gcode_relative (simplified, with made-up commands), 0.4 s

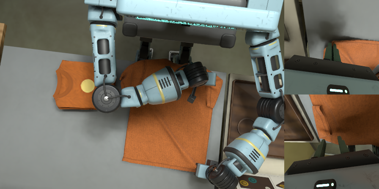R 263 155 872, -9 35 -93, -3 -94 -35, 39. L 616 185 838, 0 -15 -99, -10 -98 15, 2. Base. Camera 476 -81 2002, -11 -1 -99, -12 99 0

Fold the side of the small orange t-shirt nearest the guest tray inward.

T1 G91 G1 X1.1 Y15.6 Z-16.9 A-7.3 B-0.8 C1.1 S38.6
T2 G91 G1 X0.0 Y0.0 Z0.0 A0.0 B0.0 C0.0 S0.0
